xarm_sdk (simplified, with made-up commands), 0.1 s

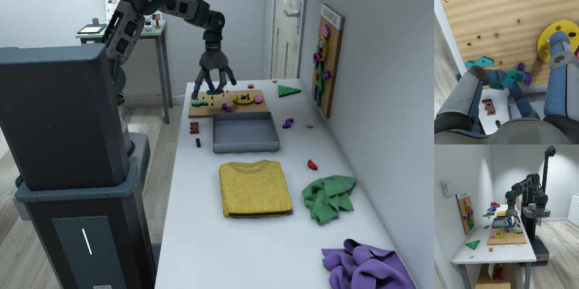R 479 -328 91, 0 0 -100, -80 -60 0, 12, tips 0 -14 157, 100 0 155, 0 16 157, -100 0 155. Base. Camera -801 -298 644, 84 -2 -54, -4 -100 -3
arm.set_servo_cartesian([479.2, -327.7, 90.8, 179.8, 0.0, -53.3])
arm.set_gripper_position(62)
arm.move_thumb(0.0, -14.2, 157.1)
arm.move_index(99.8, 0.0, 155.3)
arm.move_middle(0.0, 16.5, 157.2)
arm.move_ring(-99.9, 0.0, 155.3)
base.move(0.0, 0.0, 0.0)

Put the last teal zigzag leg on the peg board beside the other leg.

arm.set_servo_cartesian([525.2, -288.6, 84.7, 180.1, 0.3, -59.8])
arm.set_gripper_position(0)
arm.move_thumb(0.0, -4.4, 152.3)
arm.move_index(99.7, 0.0, 155.4)
arm.move_middle(0.0, 1.3, 149.7)
arm.move_ring(-99.7, 0.0, 155.4)
